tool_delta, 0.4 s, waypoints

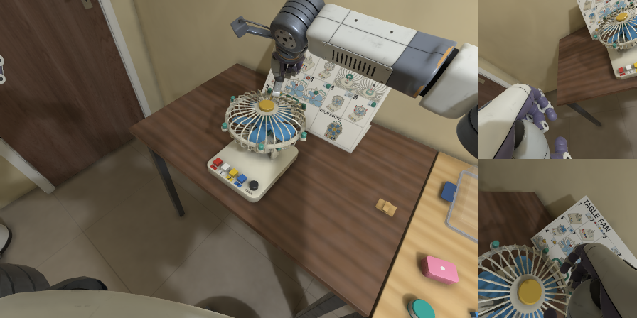R 95 351 532, -4 100 1, 18 0 98, 35, tips 15 12 111, 15 81 112, 7 43 74, -10 40 66, -21 39 60. L -364 204 274, 0 100 0, -29 0 -96, 14, tips 17 -26 106, 17 -68 108, 6 -43 74, -10 -40 66, -21 -39 60. Base. Head 17 50. Camera 631, 0 77 64, 100 0 0

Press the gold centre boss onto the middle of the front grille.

R442483486508511502499t500500500i500500500m500500500r500500500l500500500 L500500500500500500501t500500500i500500500m500500500r500499499l500500500 B500500500
